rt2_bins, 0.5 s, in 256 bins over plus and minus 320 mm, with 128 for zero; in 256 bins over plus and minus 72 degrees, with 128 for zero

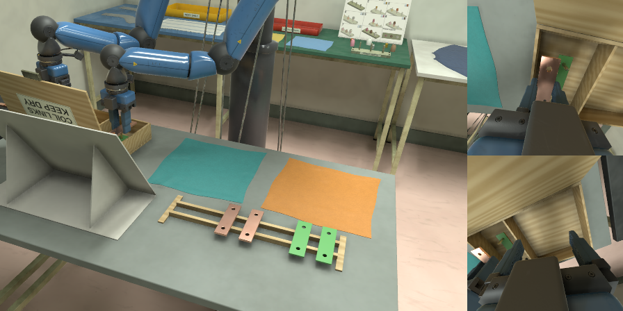R 517 -312 145, 0 0 -100, 0 -100 0, 94. L 439 -113 88, 0 1 -100, 22 -97 -1, 32. Base. Camera 1152 816 672, -71 -49 -51, -59 80 5

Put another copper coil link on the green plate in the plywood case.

0 128 128 128 128 128 128 0 127 123 128 128 128 128 195 128 128 128
